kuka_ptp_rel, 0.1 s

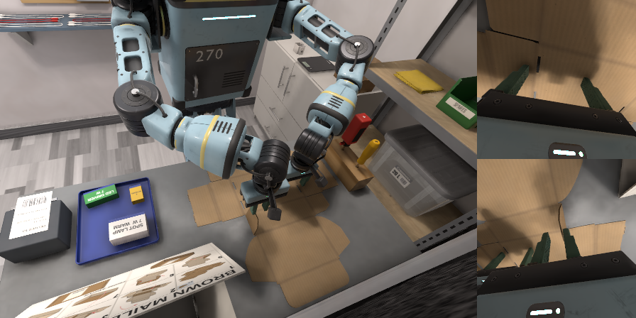R joints 89 15 -84 65 79 -85 55, 564 -88 91, 1 5 -100, -10 -99 -5, 26. L joints 100 15 -117 77 95 -63 56, 502 84 15, 0 0 -100, -10 -100 0, 100. Torso joints 501. Base. Camera 793 -343 673, -53 37 -76, 44 89 12

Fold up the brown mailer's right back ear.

R: PTP_REL {A1 0.11, A2 0.24, A3 0.09, A4 0.02, A5 0.10, A6 -0.49, A7 -0.23}
